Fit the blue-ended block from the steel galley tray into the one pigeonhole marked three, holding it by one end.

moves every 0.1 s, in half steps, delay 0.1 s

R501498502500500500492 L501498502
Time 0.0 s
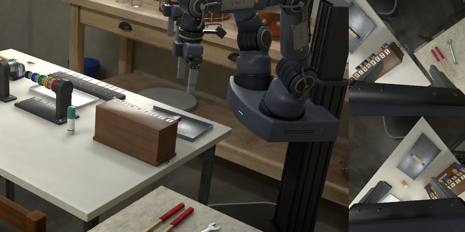C524 R515631712500600500521500402110e559566777 L523635615500600500521500402110e594570648

R506514501498492501500
R512540501497482505483
R515560500494474509500
R519570499494468509484
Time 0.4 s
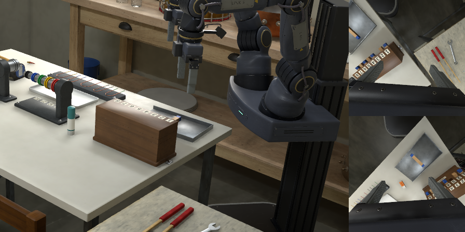C524 R516636712498600499529499404094e559566778 L523635615500600500521500402110e594570648

R519572499494466509500
R519574499494466509491
R519574499492468508500
R519572499492468508490
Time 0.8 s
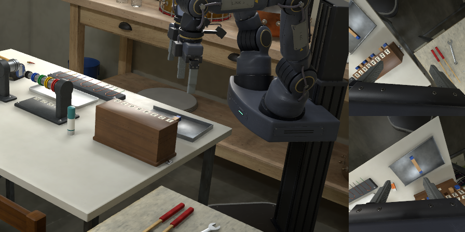C524 R520652711493599493552498415075e559566780 L523635615500600500521500402110e594570648

R521574497491466510500
R521574497493466511491
R519572497494468509500
R519572497492468508494
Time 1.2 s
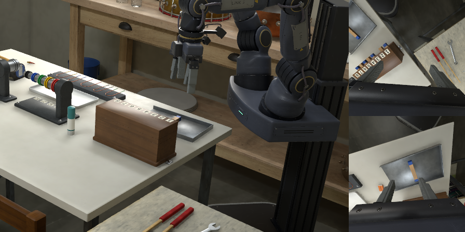C524 R524668710488598486571498430056e556568780 L523635615500600500521500402110e594570648

R519568499492470508500
R516560500494474509500
R513540499497482505500
hold
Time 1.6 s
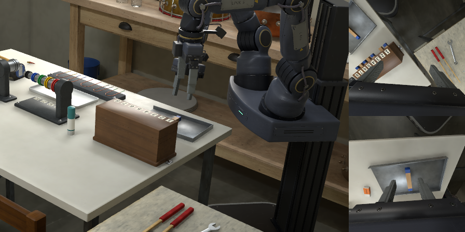C524 R527682709487597478584500446050e552571777 L523635615500600500521500402110e594570648

R501502502500498500500
hold
R501498502500500500495
R500514498
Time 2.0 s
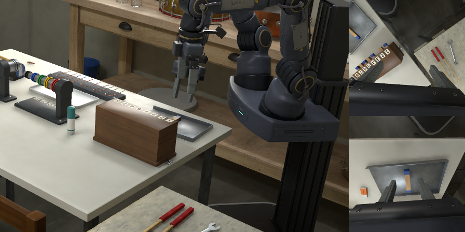C524 R527683709487597478586500448050e551571776 L523635615500600500521500402110e594570648

R498538493500500502488
R494558490
R493568488500500500496
R494564490
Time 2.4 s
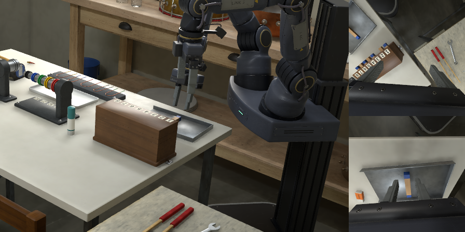C524 R526692708486597478586500448035e548574770 L523635615500600500521500402110e594570648

R496548493
R499526498
hold
R501500502
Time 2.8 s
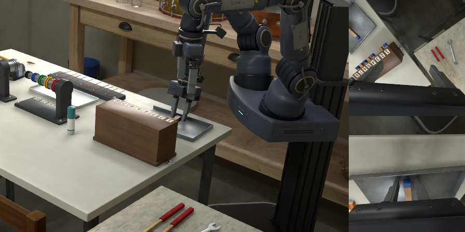C524 R525702706487597478585500448035e545580761 L523635615500600500521500402110e594570648

R501498502498500501465
hold
R501500502500500500500
hold
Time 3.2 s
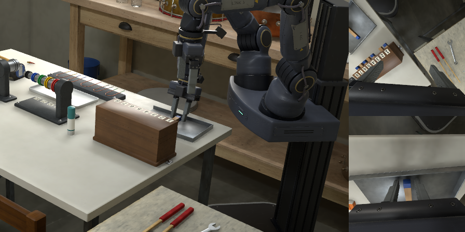C524 R525702706486596477586500448035e545579761 L523635615500600500521500402110e594570648

hold
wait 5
R501498502
R503496503
hold
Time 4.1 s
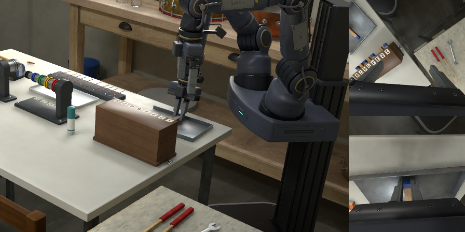C524 R525702706486597478585500448016e545580761 L523635615500600500521500402110e594570648

R501498502
hold
hold
R501488502
R502470500
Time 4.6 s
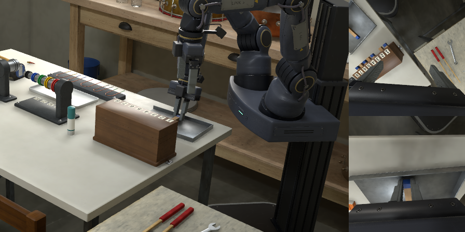C524 R525701706486597478585500448016e545579761 L523635615500600500521500402110e594570648

R503450488
R503440470498500501500
R505444448495500503500
R505458429495502503500e505502481
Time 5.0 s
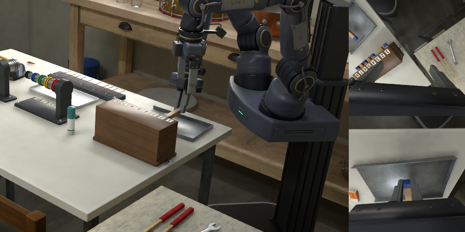C524 R526691702486596477585500448016e547576765 L523635615500600500521500402110e594570648

R503474420495502503500
R500478416495502503500
R494482418495500503500
R484488426
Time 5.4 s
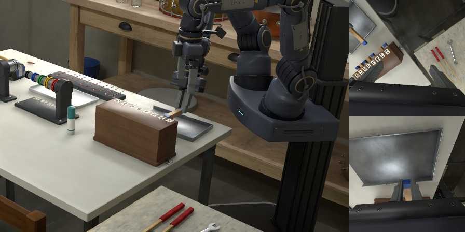C524 R525685682483595474585500447016e548579756 L523635615500600500521500402110e594570648

R478492441498500501500
R480496458
R485496476
hold
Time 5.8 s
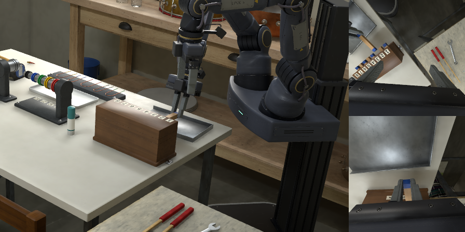C524 R521684672483595473585500447016e546584750 L523635615500600500521500402110e594570648

hold
hold
R500500500
R497502497500502502500
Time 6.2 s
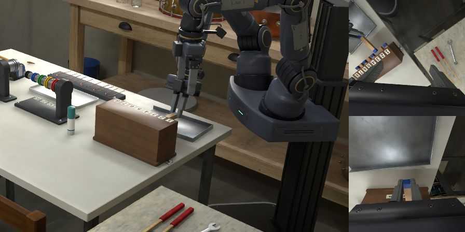C524 R521684672483595473585500447016e546584750 L523635615500600500521500402110e594570648

R495502495
R496500493498502500500
R496498493
R495498495
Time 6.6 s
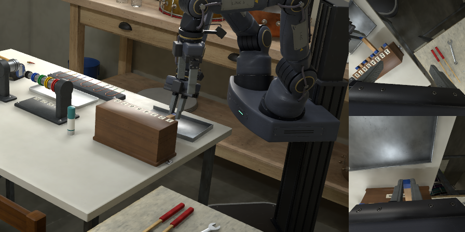C524 R519685670482595473584500446016e545585749 L523635615500600500521500402110e594570648

R495498495
R497500497
R498500500
R498500501
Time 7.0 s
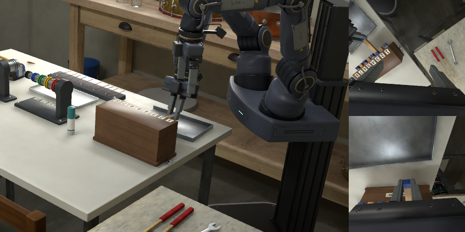C524 R518685669482595473584500446016e545586748 L523635615500600500521500402110e594570648

R498498500
R499496498502504499500
R500494494504506499500
R500494494505506497500
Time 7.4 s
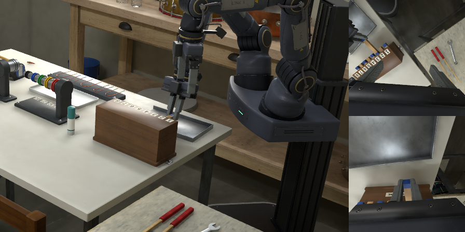C524 R518684668483595474583500445016e545587747 L523635615500600500521500402110e594570648

R501494494503504497500
R501494494503506497500
R502494492505506497500
R500494494
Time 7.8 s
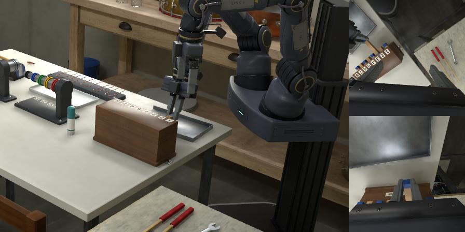C524 R518683666484596478581500441016e545588745 L523635615500600500521500402110e594570648

hold
hold
R492500490
R483498477
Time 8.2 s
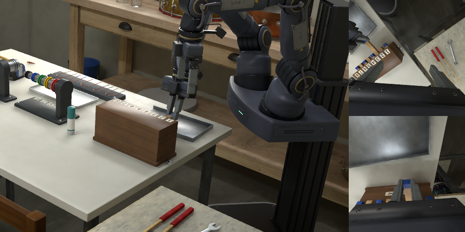C524 R517683665484596479581500441016e545588744 L523635615500600500521500402110e594570648

R479498470
R477498467
R475498467
R475498467
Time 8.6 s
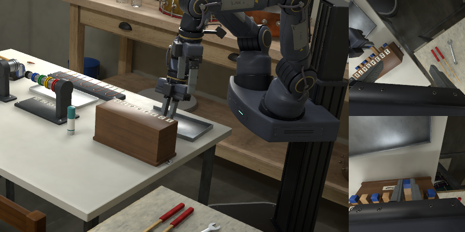C524 R512683658484596479581500441016e544594740 L523635615500600500521500402110e594570648

R479498470
R480498472
R486498480
R491498487500500502510
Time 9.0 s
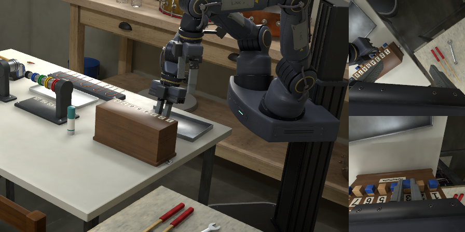C524 R507683651485596479581500441016e543602734 L523635615500600500521500402110e594570648

R497498495500500502503
R498498500
hold
hold
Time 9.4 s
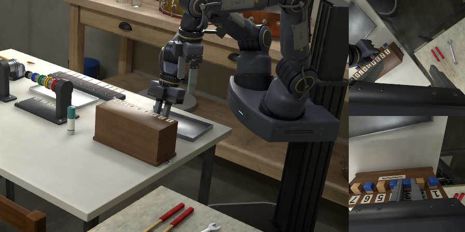C524 R507683651484596479581501441019e543602733 L523635615500600500521500402110e594570648

hold
hold
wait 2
R504486507
R509472513
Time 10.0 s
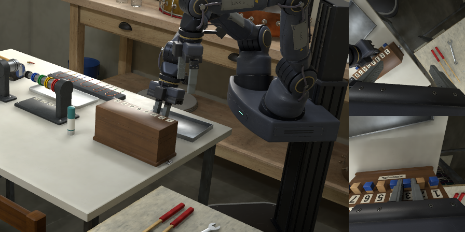C524 R506683651484596479581501441019e543602733 L523635615500600500521500402110e594570648

R519458523
R526452535500500500531
R533452548
R538460555
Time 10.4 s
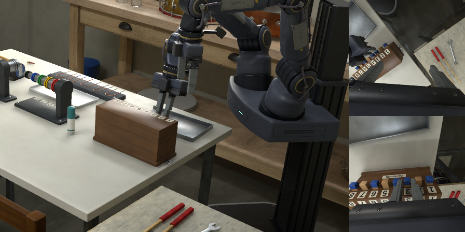C524 R510676655484596478581501441019e545595738 L523635615500600500521500402110e594570648

R536468552
R531476543
R518486525500500498500
hold
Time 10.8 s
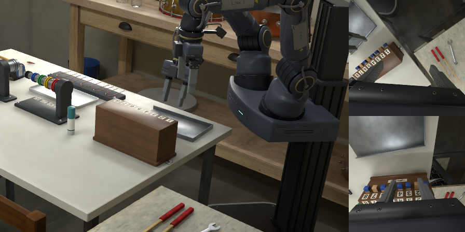C524 R517669666483596478581501441050e548583748 L523635615500600500521500402110e594570648

hold
hold
hold
hold
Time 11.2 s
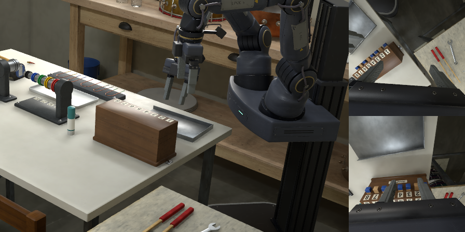C524 R518668666484596479581500441050e548583748 L523635615500600500521500402110e594570648

hold
hold
hold
hold
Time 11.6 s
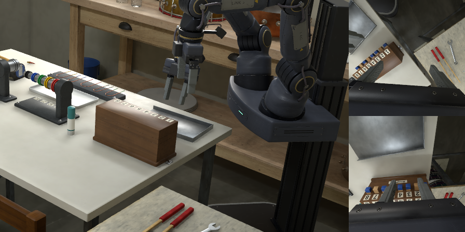C524 R518668666484596479581500441050e548583748 L523635615500600500521500402110e594570648

hold
hold
hold
hold
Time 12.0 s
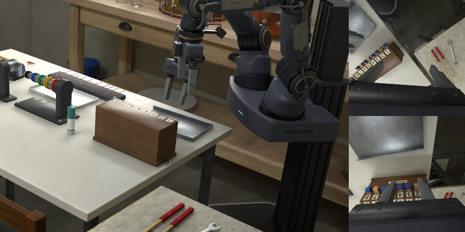C524 R518668666484596479581500441050e548583748 L523635615500600500521500402110e594570648

done
